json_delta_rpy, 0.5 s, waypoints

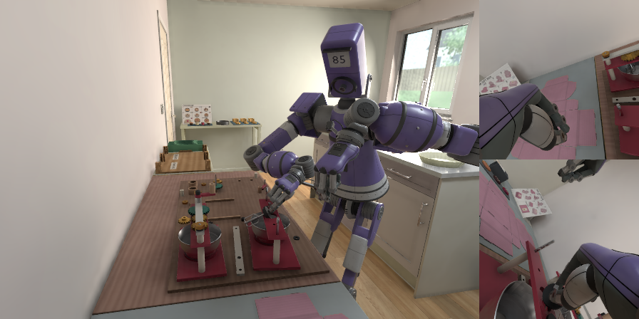R 496 11 145, 61 -22 -76, 76 43 49, 0, tips 18 39 124, 16 56 125, 7 45 63, -10 43 56. L 531 221 274, 0 0 -100, -100 0 0, 0, tips 14 -41 124, 24 -50 125, 6 -50 125, -10 -41 61. Base. Camera 1086 544 542, -62 -73 -28, -76 65 0

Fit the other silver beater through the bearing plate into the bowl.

{"right": {"position": {"x": 7.7, "y": -6.3, "z": 9.3}, "rotation": {"roll": 5.5, "pitch": 7.0, "yaw": 2.4}, "thumb": {"thumb_x": -0.1, "thumb_y": 13.0, "thumb_z": -5.0}, "index": {"index_x": 2.0, "index_y": -13.4, "index_z": -5.1}, "middle": {"middle_x": 0.0, "middle_y": -0.3, "middle_z": 0.2}, "ring": {"ring_x": 0.0, "ring_y": -0.5, "ring_z": 0.1}}, "left": {"position": {"x": 0.1, "y": -0.1, "z": 0.0}, "thumb": {"thumb_x": 0.4, "thumb_y": -3.5, "thumb_z": -1.0}, "index": {"index_x": -0.4, "index_y": 1.3, "index_z": -0.5}, "middle": {"middle_x": 0.6, "middle_y": 1.6, "middle_z": -0.8}, "ring": {"ring_x": 0.0, "ring_y": 0.0, "ring_z": -0.1}}, "base": {"forward": 0.0, "left": -0.3, "turn_left": 0.0}}
